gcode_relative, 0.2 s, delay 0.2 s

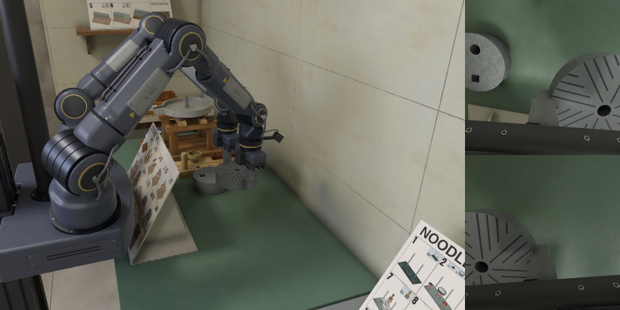R 520 -61 164, -1 -2 -100, 8 -100 2, 0. L 504 96 164, -1 2 -100, 9 -100 -2, 0. Base. Camera 105 -1015 726, 32 85 -41, 94 -35 1

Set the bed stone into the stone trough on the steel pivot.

T1 G91 G1 X0.0 Y-0.3 Z0.0
T2 G91 G1 X0.0 Y-0.3 Z0.0 A0.0 B0.0 C0.0 S0.4
M100 (base) 0.0 5.9 0.0
